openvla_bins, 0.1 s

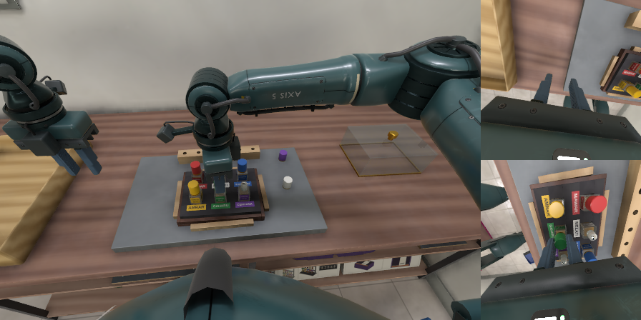R -46 49 460, 0 70 71, -18 -70 69, 21. L -317 16 427, 0 70 72, 100 -3 3, 34. Base. Camera 475, 0 -70 -71

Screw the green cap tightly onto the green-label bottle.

128 128 128 128 128 128 73 128 128 128 128 128 128 79 128 128 128
